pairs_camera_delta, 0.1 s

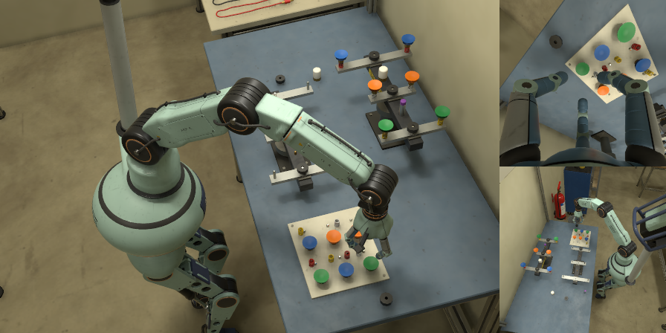R 306 199 1642, 8 62 78, -52 -64 56, 52, tips 0 -34 146, 29 17 147, -29 17 146. Base. Camera 1597, -9 -62 -78

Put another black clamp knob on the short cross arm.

position x=+25 y=+53 z=-10 rotation rx=-0.3 ry=-0.7 rz=-2.0 grip=+1 thumb thumb_x=+0 thumb_y=+0 thumb_z=+0 index index_x=+0 index_y=+0 index_z=+0 middle middle_x=+0 middle_y=+0 middle_z=+0 | base forward=+0 left=+0 turn_left=+0.0
